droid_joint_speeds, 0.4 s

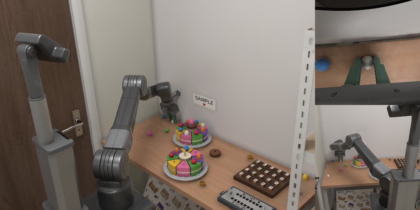R joints -36 73 35 -9 61 40, 740 379 17, 24 0 -97, 0 -100 0, 23. Torso joints 493. Base. Camera -555 -1050 999, 58 70 -41, 75 -66 -7

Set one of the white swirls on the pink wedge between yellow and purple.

[0.01, -0.15, 0.10, 0.01, 0.04, -0.07, 1.00, 0.000, 0.000, 0.000, 0.000]
